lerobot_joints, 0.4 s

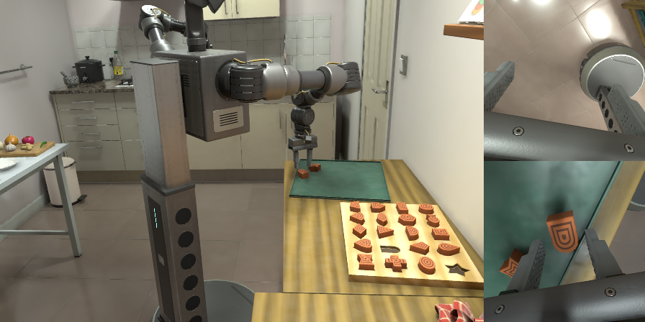R joints 87 12 -112 104 -69 -8 106, 450 -97 841, 0 0 -100, -96 26 0, 47. L joints -12 123 7 118 -68 25 129, 371 517 1097, 0 0 -100, 0 -100 0, 110. Torso joints 758. Base. Camera -652 -1256 1433, 53 78 -34, 81 -58 -5
{"right_j1.pos": 87.3, "right_j2.pos": 12.2, "right_j3.pos": -112.1, "right_j4.pos": 104.1, "right_j5.pos": -68.7, "right_j6.pos": -8.0, "right_j7.pos": 106.1, "right_grip.pos": 43, "left_j1.pos": -11.7, "left_j2.pos": 122.9, "left_j3.pos": 6.9, "left_j4.pos": 118.4, "left_j5.pos": -67.8, "left_j6.pos": 24.8, "left_j7.pos": 128.8, "left_grip.pos": 100, "t1.pos": 758.5, "forward.pos": 0.0, "left.pos": 0.0, "turn_left.pos": 0.0}

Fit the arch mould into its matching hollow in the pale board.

{"right_j1.pos": 84.5, "right_j2.pos": 11.8, "right_j3.pos": -113.3, "right_j4.pos": 101.2, "right_j5.pos": -67.1, "right_j6.pos": -10.0, "right_j7.pos": 103.7, "right_grip.pos": 43, "left_j1.pos": -11.6, "left_j2.pos": 122.9, "left_j3.pos": 6.9, "left_j4.pos": 118.4, "left_j5.pos": -67.9, "left_j6.pos": 24.8, "left_j7.pos": 128.8, "left_grip.pos": 100, "t1.pos": 758.5, "forward.pos": 0.3, "left.pos": 0.0, "turn_left.pos": 0.0}
